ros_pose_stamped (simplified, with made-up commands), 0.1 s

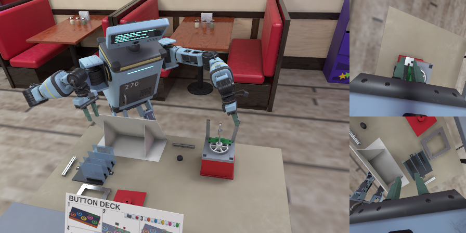R 374 -375 346, 16 7 -99, 42 -91 0, 35. L 729 251 247, 36 16 -92, 70 -70 15, 18. Base. Camera 1483 -569 1074, -70 41 -58, 54 84 -5
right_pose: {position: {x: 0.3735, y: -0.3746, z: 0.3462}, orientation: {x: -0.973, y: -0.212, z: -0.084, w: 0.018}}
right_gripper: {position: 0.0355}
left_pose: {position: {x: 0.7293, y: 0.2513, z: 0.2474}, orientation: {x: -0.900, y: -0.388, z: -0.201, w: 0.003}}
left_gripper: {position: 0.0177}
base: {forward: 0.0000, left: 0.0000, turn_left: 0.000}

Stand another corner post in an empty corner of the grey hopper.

right_pose: {position: {x: 0.3736, y: -0.3743, z: 0.3459}, orientation: {x: -0.973, y: -0.212, z: -0.084, w: 0.018}}
left_pose: {position: {x: 0.7302, y: 0.2459, z: 0.2462}, orientation: {x: -0.896, y: -0.382, z: -0.219, w: 0.043}}
left_gripper: {position: 0.0003}
base: {forward: 0.0000, left: 0.0002, turn_left: 0.000}
